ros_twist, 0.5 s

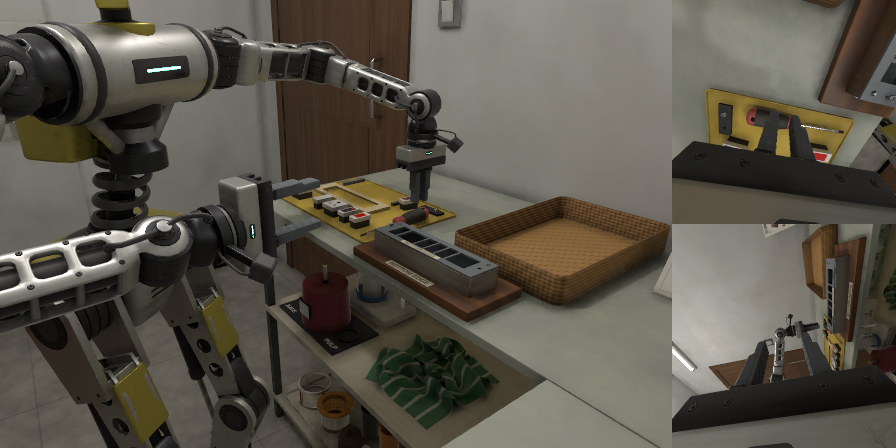R 357 -43 1029, 45 89 0, 0 0 -100, 46. L 410 454 886, 0 -1 -100, -58 -82 0, 16. Base. Camera 611 -598 1246, -34 86 -37, 93 36 -2

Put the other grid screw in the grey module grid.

right_twist: {linear: {x: 0.000, y: 0.000, z: 0.000}, angular: {x: 0.00, y: 0.00, z: 0.00}}
right_gripper: {position: 0.046}
left_twist: {linear: {x: 0.037, y: 0.187, z: -0.033}, angular: {x: 0.01, y: 0.00, z: 0.00}}
left_gripper: {position: 0.016}
cmd_vel: {linear: {x: 0.000, y: 0.000}, angular: {z: 0.000}}
